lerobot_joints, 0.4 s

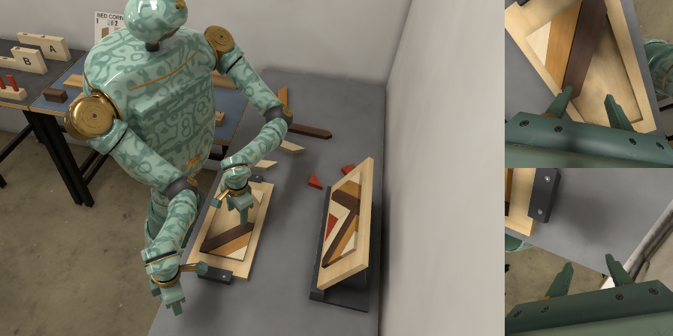R joints 45 -21 48 104 71 149 -1, 426 -363 95, -1 0 -100, 89 -45 -1, 60. L joints 60 7 -80 97 98 -121 20, 363 -34 67, 0 -1 -100, -96 26 -1, 60. Torso joints 393. Base. Camera 867 -592 1063, -43 54 -72, 78 62 0
{"right_j1.pos": 45.0, "right_j2.pos": -21.4, "right_j3.pos": 48.1, "right_j4.pos": 104.2, "right_j5.pos": 71.2, "right_j6.pos": 149.4, "right_j7.pos": -0.7, "right_grip.pos": 55, "left_j1.pos": 59.8, "left_j2.pos": 7.1, "left_j3.pos": -79.6, "left_j4.pos": 97.1, "left_j5.pos": 97.5, "left_j6.pos": -121.1, "left_j7.pos": 20.5, "left_grip.pos": 55, "t1.pos": 392.9, "forward.pos": 0.0, "left.pos": 0.0, "turn_left.pos": 0.0}

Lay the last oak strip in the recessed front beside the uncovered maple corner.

{"right_j1.pos": 45.1, "right_j2.pos": -21.5, "right_j3.pos": 48.1, "right_j4.pos": 104.3, "right_j5.pos": 71.1, "right_j6.pos": 149.5, "right_j7.pos": -0.8, "right_grip.pos": 55, "left_j1.pos": 55.5, "left_j2.pos": 34.1, "left_j3.pos": -76.5, "left_j4.pos": 120.2, "left_j5.pos": 98.1, "left_j6.pos": -119.5, "left_j7.pos": 25.7, "left_grip.pos": 55, "t1.pos": 392.6, "forward.pos": 0.1, "left.pos": 0.2, "turn_left.pos": 0.0}
